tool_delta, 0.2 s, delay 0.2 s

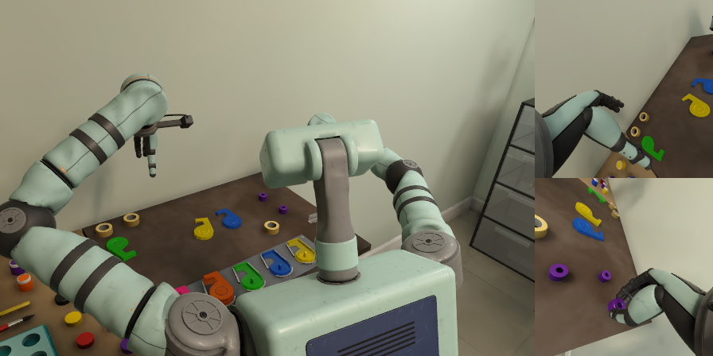R 84 638 1129, 0 100 0, -100 0 8, 17, tips 13 24 104, 17 53 105, 3 53 105. L -234 436 817, 0 100 0, 43 0 -90, 81, tips 13 10 103, 18 -89 104, 3 -90 105. Base. Camera 689, 3 49 87, 100 -6 0

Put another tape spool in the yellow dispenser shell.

R562484483500500481486t501515495i499490497m501494498 L500500500
